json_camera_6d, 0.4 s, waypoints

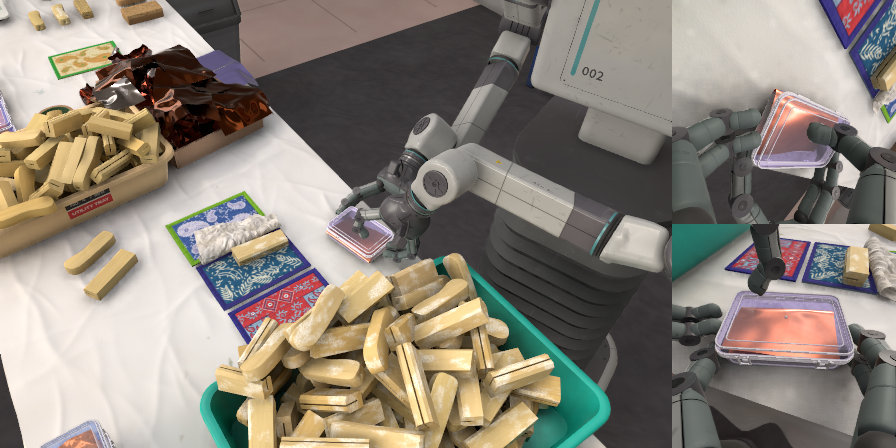R 67 6 1130, -58 81 -10, -78 -50 38, 114, tips 0 -66 146, 12 66 146, -12 64 147. L 75 39 1078, -45 50 74, -83 -53 -15, 40, tips 0 29 130, 12 -28 131, -12 -28 131. Camera 1641, 1 -69 -72
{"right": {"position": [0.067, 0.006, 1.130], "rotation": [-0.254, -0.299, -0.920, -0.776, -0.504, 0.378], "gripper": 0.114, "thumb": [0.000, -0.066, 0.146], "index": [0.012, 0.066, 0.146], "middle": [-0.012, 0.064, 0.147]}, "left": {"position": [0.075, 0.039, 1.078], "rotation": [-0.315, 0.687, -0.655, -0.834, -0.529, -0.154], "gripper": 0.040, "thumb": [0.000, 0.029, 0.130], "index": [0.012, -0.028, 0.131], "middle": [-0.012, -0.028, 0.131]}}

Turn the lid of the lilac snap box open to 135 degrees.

{"right": {"position": [0.069, 0.012, 1.136], "rotation": [-0.258, -0.282, -0.924, -0.772, -0.515, 0.373], "gripper": 0.099, "thumb": [0.000, -0.037, 0.148], "index": [0.012, 0.042, 0.149], "middle": [-0.012, 0.042, 0.149]}, "left": {"position": [0.068, 0.034, 1.082], "rotation": [-0.315, 0.688, -0.654, -0.835, -0.529, -0.154], "gripper": 0.040, "thumb": [0.000, 0.030, 0.130], "index": [0.012, -0.028, 0.131], "middle": [-0.012, -0.028, 0.131]}}
